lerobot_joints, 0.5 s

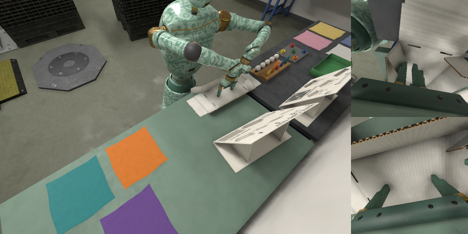R joints 118 -9 -120 81 131 -73 95, 477 81 15, 1 0 -100, -9 100 0, 110. L joints 86 65 -81 129 111 -81 1, 418 192 44, 4 -37 -93, 99 10 0, 14. Torso joints 214. Base. Camera 1005 -571 818, -51 26 -82, 45 89 0
{"right_j1.pos": 117.5, "right_j2.pos": -8.5, "right_j3.pos": -119.7, "right_j4.pos": 80.6, "right_j5.pos": 130.8, "right_j6.pos": -73.1, "right_j7.pos": 95.4, "right_grip.pos": 100, "left_j1.pos": 85.9, "left_j2.pos": 65.5, "left_j3.pos": -80.9, "left_j4.pos": 129.4, "left_j5.pos": 111.0, "left_j6.pos": -81.3, "left_j7.pos": 0.8, "left_grip.pos": 13, "t1.pos": 213.5, "forward.pos": 0.0, "left.pos": 0.0, "turn_left.pos": 0.0}

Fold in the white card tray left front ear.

{"right_j1.pos": 116.5, "right_j2.pos": -8.8, "right_j3.pos": -120.3, "right_j4.pos": 80.2, "right_j5.pos": 130.0, "right_j6.pos": -72.4, "right_j7.pos": 95.2, "right_grip.pos": 100, "left_j1.pos": 90.9, "left_j2.pos": 66.3, "left_j3.pos": -80.8, "left_j4.pos": 124.9, "left_j5.pos": 118.4, "left_j6.pos": -91.0, "left_j7.pos": 0.1, "left_grip.pos": 13, "t1.pos": 212.9, "forward.pos": 0.0, "left.pos": 0.1, "turn_left.pos": 0.0}
